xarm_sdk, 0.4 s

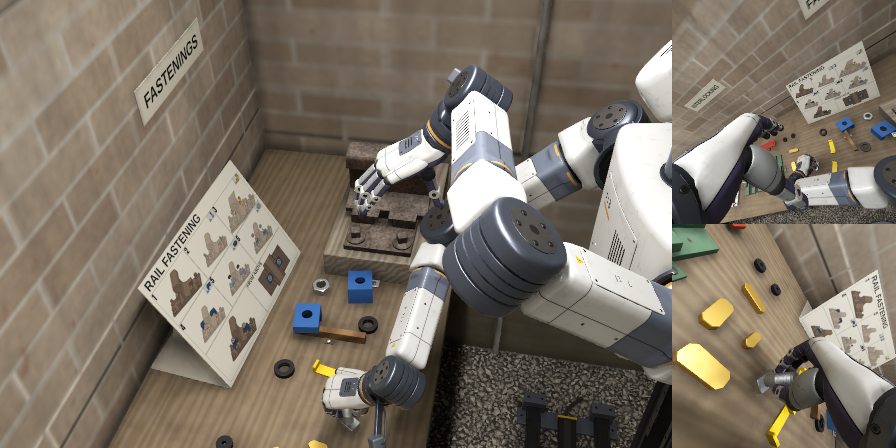R 546 24 55, -5 -32 -95, 98 -18 1, 13, tips 15 33 124, 24 62 125, 6 61 125, -10 40 59, -21 40 53. L 447 -68 503, 0 0 -100, -100 0 0, 96, tips 15 12 123, 21 -106 124, 4 -106 125, -13 -107 122, -28 -104 102. Base. Camera 458 796 1223, 8 -74 -66, -100 -6 -6
right.set_servo_cartesian([546.4, 24.2, 55.0, 179.6, 19.1, 79.3])
right.set_gripper_position(118)
right.move_thumb(14.9, 33.4, 124.0)
right.move_index(23.5, 62.3, 125.2)
right.move_middle(6.1, 61.2, 125.0)
right.move_ring(-9.9, 40.2, 58.7)
right.move_little(-21.3, 40.4, 53.0)
left.set_servo_cartesian([446.8, -67.7, 502.9, 180.0, 0.0, -90.0])
left.set_gripper_position(850)
left.move_thumb(15.0, 12.0, 123.1)
left.move_index(21.1, -105.6, 124.2)
left.move_middle(3.9, -106.2, 125.3)
left.move_ring(-12.6, -106.9, 121.5)
left.move_little(-28.2, -104.4, 102.2)
base.move(0.0, 0.0, 0.0)

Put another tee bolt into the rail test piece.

right.set_servo_cartesian([537.0, -58.8, 103.2, 179.5, 19.2, 84.8])
right.set_gripper_position(0)
right.move_thumb(17.0, 51.5, 118.0)
right.move_index(21.7, 52.3, 122.2)
right.move_middle(5.7, 53.3, 122.0)
right.move_ring(-10.6, 41.9, 56.4)
right.move_little(-21.4, 41.9, 51.3)
left.set_servo_cartesian([446.2, -68.3, 503.1, 180.0, 0.0, -90.0])
base.move(0.0, 0.1, 0.0)
